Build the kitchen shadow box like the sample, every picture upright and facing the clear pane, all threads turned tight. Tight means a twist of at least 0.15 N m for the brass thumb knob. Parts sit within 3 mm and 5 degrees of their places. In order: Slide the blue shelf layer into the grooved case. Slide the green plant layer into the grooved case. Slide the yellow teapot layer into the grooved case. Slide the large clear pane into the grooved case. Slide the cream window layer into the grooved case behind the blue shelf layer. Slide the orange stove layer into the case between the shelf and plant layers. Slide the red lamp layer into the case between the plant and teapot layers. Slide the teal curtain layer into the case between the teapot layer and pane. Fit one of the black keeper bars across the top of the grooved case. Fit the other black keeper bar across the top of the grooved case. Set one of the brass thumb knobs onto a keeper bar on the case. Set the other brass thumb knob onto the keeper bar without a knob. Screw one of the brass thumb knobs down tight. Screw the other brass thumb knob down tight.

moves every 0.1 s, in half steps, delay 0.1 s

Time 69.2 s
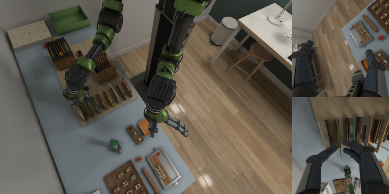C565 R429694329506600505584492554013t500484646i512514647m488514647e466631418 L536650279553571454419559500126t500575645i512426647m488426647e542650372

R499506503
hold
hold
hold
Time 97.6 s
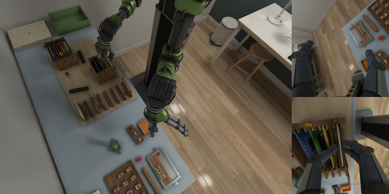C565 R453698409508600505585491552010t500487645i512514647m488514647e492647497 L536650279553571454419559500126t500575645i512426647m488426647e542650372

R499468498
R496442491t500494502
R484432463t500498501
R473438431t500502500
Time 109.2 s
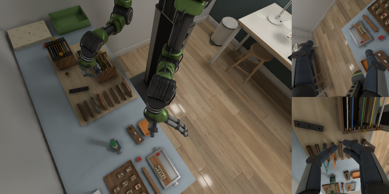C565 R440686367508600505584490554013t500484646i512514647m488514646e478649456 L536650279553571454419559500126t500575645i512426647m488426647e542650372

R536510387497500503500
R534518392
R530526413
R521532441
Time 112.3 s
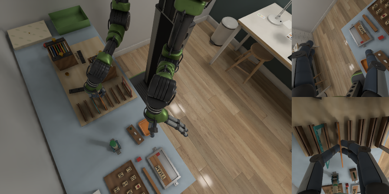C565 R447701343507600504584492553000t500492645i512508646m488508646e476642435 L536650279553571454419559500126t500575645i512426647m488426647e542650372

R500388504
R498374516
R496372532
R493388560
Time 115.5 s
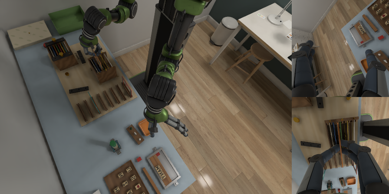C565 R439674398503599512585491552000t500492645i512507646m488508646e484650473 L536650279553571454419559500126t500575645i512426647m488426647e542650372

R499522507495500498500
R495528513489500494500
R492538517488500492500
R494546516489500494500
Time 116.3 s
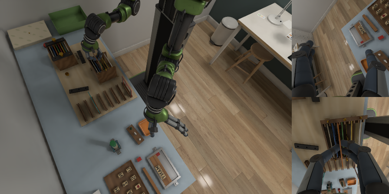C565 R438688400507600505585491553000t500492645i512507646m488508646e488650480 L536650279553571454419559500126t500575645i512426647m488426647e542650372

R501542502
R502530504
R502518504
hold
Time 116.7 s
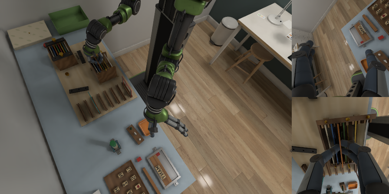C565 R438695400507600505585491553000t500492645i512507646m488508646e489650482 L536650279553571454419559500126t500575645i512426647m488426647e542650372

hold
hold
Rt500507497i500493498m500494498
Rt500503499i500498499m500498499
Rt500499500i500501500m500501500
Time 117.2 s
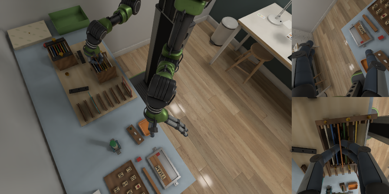C565 R438696400507600505585492553000t500492645i512508647m488508646e489650482 L536650279553571454419559500126t500575645i512426647m488426647e542650372

Rt500498500i500502500m500502500
Rt500496500i500503500m500503500
Rt500495500i500504500m500504500
Rt500493500i500505500m500505500
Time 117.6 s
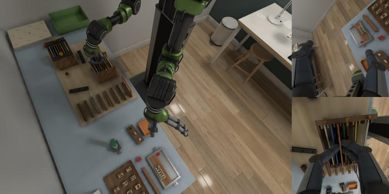C565 R438695400507600505585492553003t500490645i512510647m488511646e489650482 L536650279553571454419559500126t500575645i512426647m488426647e542650372

Rt500492500m500503500
Rt500492501
hold
R500496500t500493502i500502500
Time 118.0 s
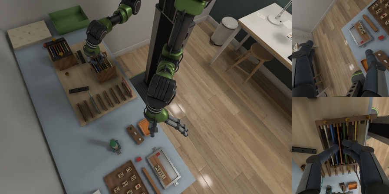C565 R438695400507600505584492553010t500487644i512514647m488514646e489650482 L536650279553571454419559500126t500575645i512426647m488426647e542650372

R505472496t500492502
R515448489
R544442470t500499501
R575456453t500503500
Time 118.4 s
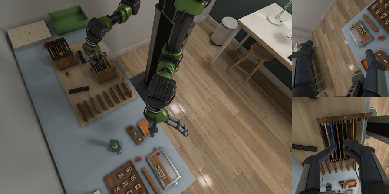C565 R440690398507600505585492553017t500480646i512515647m488514646e488650481 L536650279553571454419559500126t500575645i512426647m488426647e542650372

R597476437t500504500i500499500
R605492431499500498500
R608500428t500502500
R609502429499498498500
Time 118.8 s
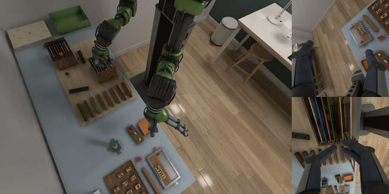C565 R456686387506600505585492553014t500483646i512514646m488514646e485650477 L536650279553571454419559500126t500575645i512426647m488426647e542650372

R609502429
R607506430
R604514432497500499500
R595522438
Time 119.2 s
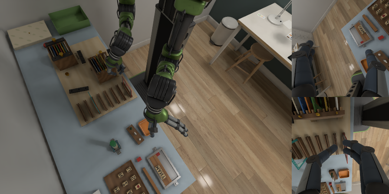C565 R475687374506600505584492554012t500484646i512514646m488514646e484650466 L536650279553571454419559500126t500575645i512426647m488426647e542650372

R572532454
R545536472
R521534489
R508526499
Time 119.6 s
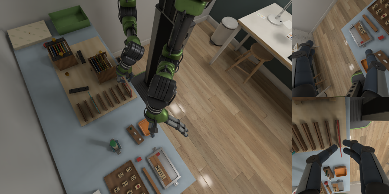C565 R487693366506600505584492553012t500484646i512514646m488514646e486649458 L536650279552571454419559500126t500575645i512426647m488426647e542650372

R502518504
hold
R501504502
hold
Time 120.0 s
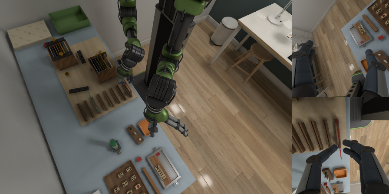C565 R487696366507600504584492554012t500484646i512514646m488514646e486649458 L536650279553571454419559500126t500575645i512426647m488426647e542650372

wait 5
R500500504
hold
hold
hold
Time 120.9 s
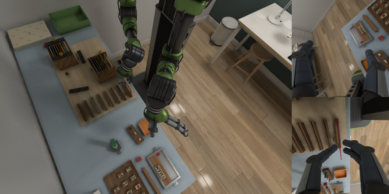C565 R487696366507600504584492554012t500484646i512514646m488514646e486649458 L536650279553571454419559500126t500575645i512426647m488426647e542650372

R497508508
R493518514
R492524517
R493524514t500505500i500496500m500497500
R495520509t500506500i500495500m500496500
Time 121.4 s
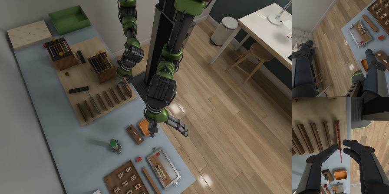C565 R486699367507600504584492554012t500484646i512514646m488514646e485649460 L536650279553571454419559500126t500575645i512426647m488426647e542650372

R498514505
Rt500506500i500495500m500496500
Rt500506500i500495500m500496500
R501500502t500502500i500495500m500496500
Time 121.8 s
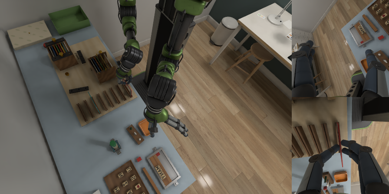C565 R485702368507600504584492554002t500490646i512509647m488510646e485650461 L536650279553571454419559500126t500575645i512426647m488426647e542650372

Rt500502499i500498499m500499500
Rt500506497i500496498m500497499
R501496502t500511494i500493496m500495497
R501470502t500512494i500491496m500493496
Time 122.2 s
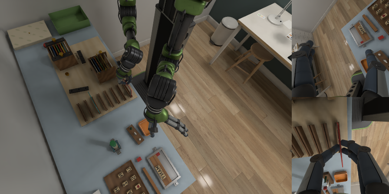C565 R485702368507600504584492554000t500491646i512508647m488509647e485650461 L536650279553571454419559500126t500575645i512426647m488426647e542650372

R501438502
R500404504m500492497
R496384506
R487376514
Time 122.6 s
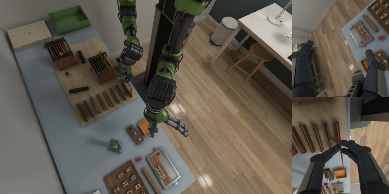C565 R485693368507600504584492553000t500493645i512508647m488509646e485650460 L536650279553571454419559500126t500575645i512426647m488426647e542650372

R474380526
R452398545503500503500
R430420560
R414450574506500504500
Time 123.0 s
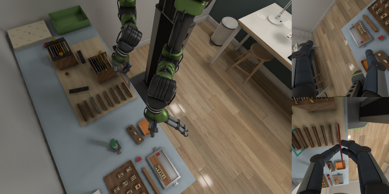C565 R481672372507600504584492554000t500493645i512508647m488509646e485649458 L536650279553571454419559500126t500575645i512426647m488426647e542650372

R405474582506498504500
R402492587507500506500
R402500587506500504500
R404504585506500504500
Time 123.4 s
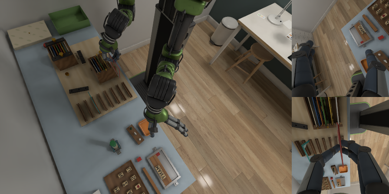C565 R465666385505600507584492554000t500493645i512508647m488509646e483650466 L536650279553571454419559500126t500575645i512426647m488426647e542650372

R409504578506500504500
R425502565504500505500
R444502548
R469508529
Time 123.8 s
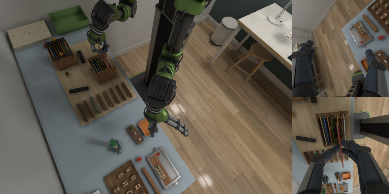C565 R449666399503599510584492553000t500493645i512508647m488509646e484650475 L536650279553571454419559500126t500575645i512426647m488426647e542650372

R487514514
R498516505
R501514502501500502500
R503510501
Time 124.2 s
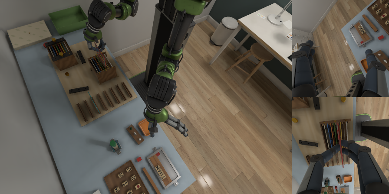C565 R445668402502599511584492553000t500493645i512508647m488509646e486650478 L536650279553571454419559500126t500575645i512426647m488426647e542650372

hold
hold
R501500502500500500500
hold
Rt500510496i500490496
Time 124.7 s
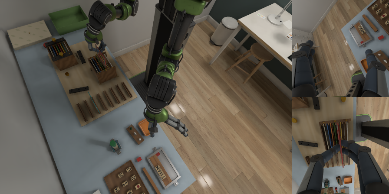C565 R445670402502599511584492553000t500493645i512508647m488509646e486650478 L536650279553571454419559500126t500575645i512426647m488426647e542650372

hold
hold
R499504503502502499500
R498510501503504497500
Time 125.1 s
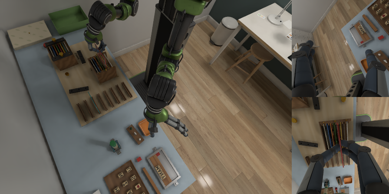C565 R445670402502599512584492553000t500493645i512508647m488509646e486650478 L536650279553571454419559500126t500575645i512426647m488426647e542650372

R498514501
R500516500
R502516499502500499500
R506514498
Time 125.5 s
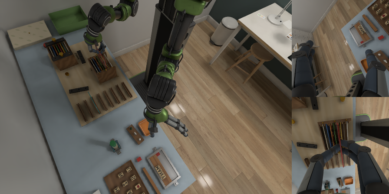C565 R444673402504599513585490552000t500493645i512508647m488509646e486650478 L536650279553571454419559500126t500575645i512426647m488426647e542650372

R504514498
R503516501
R499522507495500498500
R495528513489500494500
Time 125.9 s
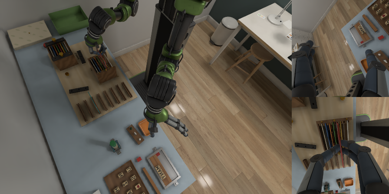C565 R445675401504599514585490552000t500493645i512508647m488509646e486650478 L536650279553571454419559500126t500575645i512426647m488426647e542650372

R494538516488500492500
R494548516489500494500
R496554510
R498558505497500497500
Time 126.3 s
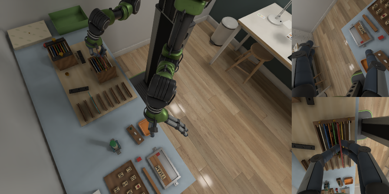C565 R444683403508599507585490552000t500493645i512508647m488508646e489650483 L536650279553571454419559500126t500575645i512426647m488426647e542650372

R499556503
R501552502
R503542501
R503530501
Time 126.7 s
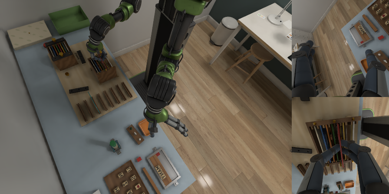C565 R443692403509599507584489552000t500493645i512508647m488508646e490649486 L536650279553571454419559500126t500575645i512426647m488426647e542650372

R502516504
hold
hold
hold
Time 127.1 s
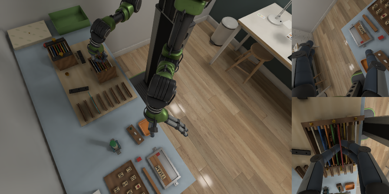C565 R444696403509599506584489552000t500493645i512508647m488508646e490649487 L536650279553571454419559500126t500575645i512426647m488426647e542650372

Rt500507497i500493497m500493497
Rt500502499i500498499m500498499
Rt500499500i500501500m500501500
Rt500498500i500502500m500502500
Rt500497500i500503500m500503500
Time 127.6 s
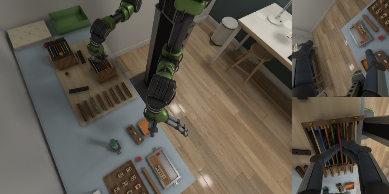C565 R444695403509599506584489552000t500492646i512509647m488509646e490649487 L536650279553571454419559500126t500575645i512426647m488426647e542650372

Rt500495500i500504500m500504500
Rt500492500i500505500m500505500
Rt500491500i500503500m500503500
Rt500491501
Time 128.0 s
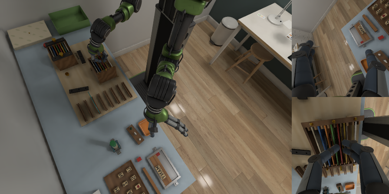C565 R444695404509599506584489552007t500489644i512513647m488514646e490649487 L536650279553571454419559500126t500575645i512426647m488426647e542650372

Rt500491502
R499496498
R497474493t500492502
R497450482t500492503
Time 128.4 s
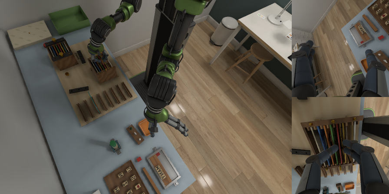C565 R444695404509599506584489552012t500485644i512514647m488515646e490649487 L536650279552571454419559500126t500575645i512426647m488426647e542650372

R496444450t500499501
R495454417498500501500t500504500
R495474391t500505499
R494490379
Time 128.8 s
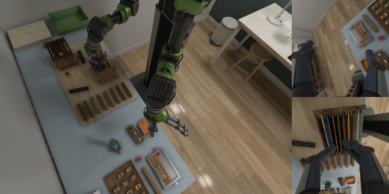C565 R443686393508599506584490553015t500482646i512514647m488515646e486650479 L536650279553571454419559500126t500575645i512426647m488426647e542650372

R494498374498498501500
R492500375
R493500377
R493500377
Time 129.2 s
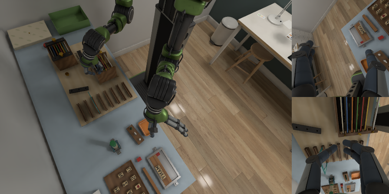C565 R441686374508600506584490553013t500484646i512514647m488515646e479649459 L536650279553571454419559500126t500575645i512426647m488426647e542650372

R493502377496500502500
R492504379
R492512384
R494522394
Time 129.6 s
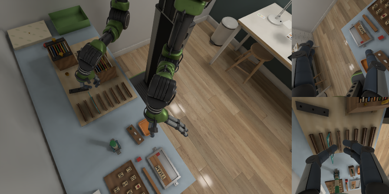C565 R440687349507600505584491553013t500484646i512514647m488515646e474644440 L536650279553571454419559500126t500575645i512426647m488426647e542650372

R495530422
R499534452
R500532480
R500524496
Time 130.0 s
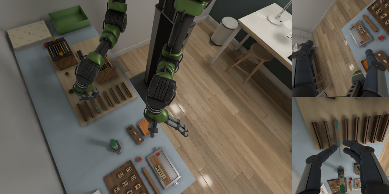C565 R439693335507600505584491553013t500484646i512514647m488515646e472638426 L536650279553571454419559500126t500575645i512426647m488426647e542650372

R499516503498498501500
R500510504
hold
R501502502
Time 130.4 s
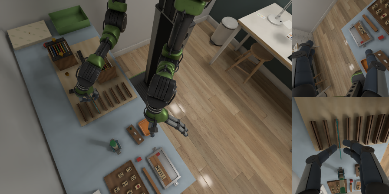C565 R439696335507600504584492554013t500484646i512514647m488515646e471637426 L536650279553571454419559500126t500575645i512426647m488426647e542650372

hold
hold
hold
R497508508
R493518514498502501500
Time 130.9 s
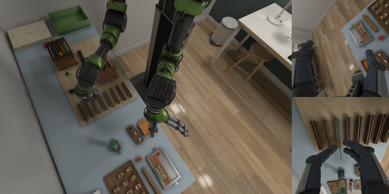C565 R439696335507600504584492554013t500484646i512514647m488515646e471637426 L536650279553571454419559500126t500575645i512426647m488426647e542650372

R491524515
R492522512t500504500i500495500m500496500
R497518508500500500500t500505500m500495500
R501514506t500505500i500494500
